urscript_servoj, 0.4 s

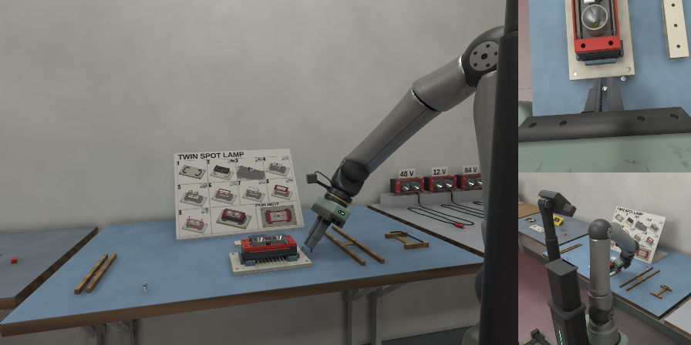R joints -16 2 4 128 44 48 79, 367 240 38, -1 55 -84, 100 2 0, 7. Torso joints 279. Base. Camera -338 483 318, 98 -16 -13, -16 -99 -3
servoj([-0.2710, 0.0328, 0.0739, 2.2391, 0.7745, 0.8308, 1.3724])
rq_move(239)
set_torso([0.279])
set_base([0.000, 0.000, 0.0000])

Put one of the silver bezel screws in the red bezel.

servoj([-0.2692, -0.0285, 0.0731, 2.1730, 0.7079, 0.9283, 1.4797])
rq_move(255)
